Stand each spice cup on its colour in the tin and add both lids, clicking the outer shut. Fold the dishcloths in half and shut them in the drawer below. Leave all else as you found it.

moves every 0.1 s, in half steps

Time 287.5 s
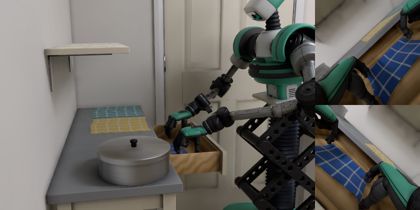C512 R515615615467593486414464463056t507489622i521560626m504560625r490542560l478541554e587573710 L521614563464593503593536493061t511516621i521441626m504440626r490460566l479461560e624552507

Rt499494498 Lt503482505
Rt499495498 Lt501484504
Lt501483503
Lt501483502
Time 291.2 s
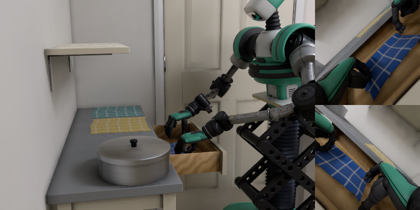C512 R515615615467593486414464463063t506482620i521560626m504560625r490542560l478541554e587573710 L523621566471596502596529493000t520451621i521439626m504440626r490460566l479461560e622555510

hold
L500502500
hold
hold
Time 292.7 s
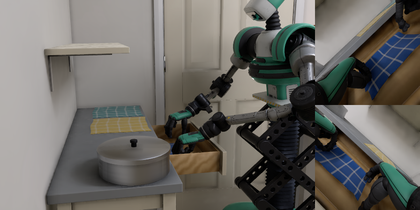C512 R515615615467593486414464463063t506482619i521560626m504560625r490542560l478541554e587573710 L520621564471596502595529493000t520451621i521439626m504441625r490460566l479461560e621555510

L486502495
L488500495500500502500
L488500495500500502500
L490500494500500502500
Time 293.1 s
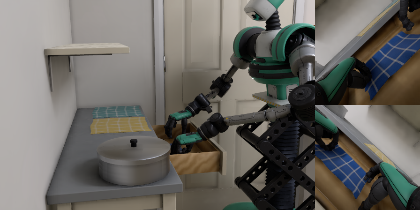C512 R515615615467593486414464463063t506482619i521560626m504560625r490542560l478541554e587573710 L517622563470595502595530493000t520451621i521439626m504441625r490460566l479461560e620556511

L492500496
hold
L498500498
hold
hold
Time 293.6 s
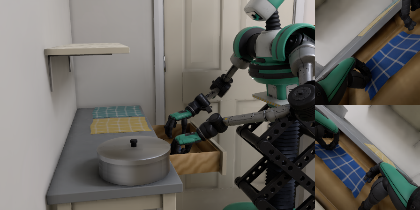C512 R515615615467593486414464463063t506482619i521560626m504560625r490542560l478541554e587573710 L517621563469595502595531493000t520451621i521439626m504441625r490460566l479461560e619556511

L500494500
L502490502500500498500
L506484502498500496500
L514484501498500494500
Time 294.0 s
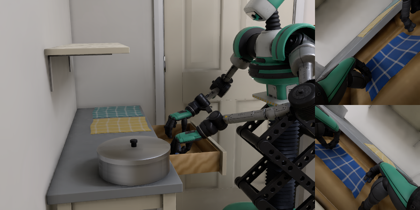C512 R515615615467593486414464463063t506482619i521560626m504560625r490542560l478541554e587573710 L518619563471596502596529493000t520451621i521439626m504441625r490460566l479461560e619555510

L526486503500500492500
L524492503
L512498502500500496500
hold
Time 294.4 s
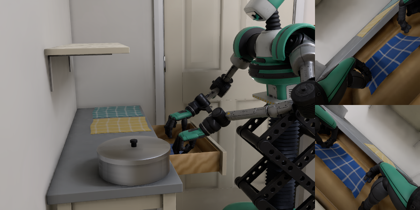C512 R515615615467593486414464463063t506482619i521560626m504560625r490542560l478541554e587573710 L521618563475597502597525493000t520451621i521439626m504441625r490460566l479461560e620553509

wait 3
L500500500
hold
L500502500
hold
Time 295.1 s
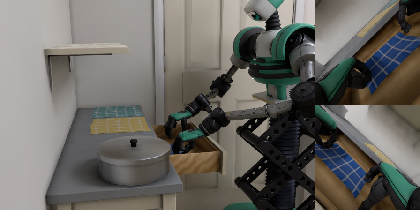C512 R515615615467593486414464463063t506482619i521560626m504560625r490542560l478541554e587573710 L521619563475597502597525493000t520451621i521439626m504441625r490460566l479461560e620553509

L502502500
hold
L500502500
L498502500
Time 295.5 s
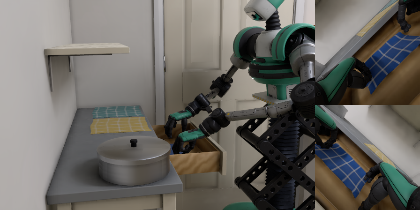C512 R515615615467593486414464463063t506482619i521560626m504560625r490542560l478541554e587573710 L521619563475597502597525493000t520451621i521439626m504441625r490460566l479461560e620553509

L496502498
L494502496500500502500
L492500496
L492502496500500502500
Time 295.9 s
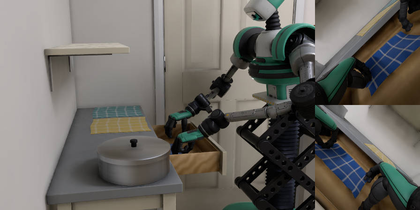C512 R515615615467593486414464463063t506482619i521560626m504560625r490542560l478541554e587573710 L520619563474597502596526493000t520451621i521439626m504441625r490460566l479461560e620553509

L492500496
L492502496500500502500
L490502496
L492502494500500502500
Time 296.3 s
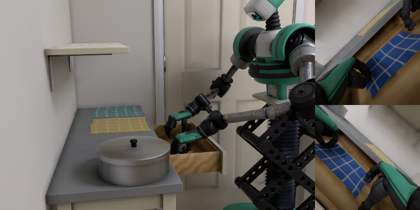C512 R515615615467593486414464463063t506482619i521560626m504560625r490542560l478541554e587573710 L518620562473596502596527493000t520451621i521439626m504441625r490460566l479461560e619554510

L492500494
L492502494500500502500
L494502498
hold
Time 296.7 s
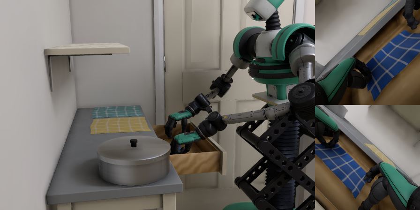C512 R515615615467593486414464463063t506482619i521560626m504560625r490542560l478541554e587573710 L516620561472596502596528493000t520451621i521439626m504441625r490460566l479461560e619554510

L498500500
hold
hold
L506494502500498498500
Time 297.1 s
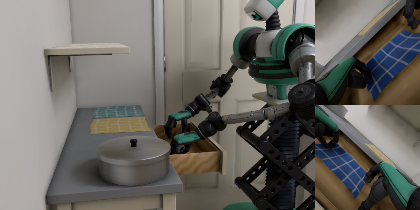C512 R515615615467593486414464463063t506482619i521560626m504560625r490542560l478541554e587573710 L516620561472596502596528493000t520451621i521439626m504441625r490460566l479461560e619554510

L512490504500496496500
L524490507500496494500
L536494509500496490500
L546498510500496490500
